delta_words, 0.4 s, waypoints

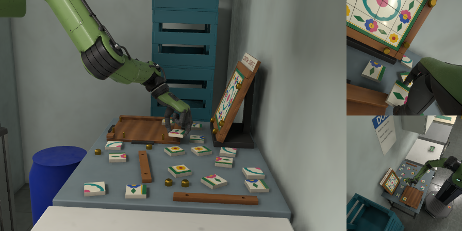R 32 385 1159, 3 100 -3, 94 -4 -34, 31, tips 15 14 124, 15 75 125, 6 45 63, -10 43 56. Base. Camera 1283, 1 27 96, 100 -3 0

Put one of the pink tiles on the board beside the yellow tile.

R away 2 tipaway 0 close 15t501523496i502477495m500500500r500500500 B500500612
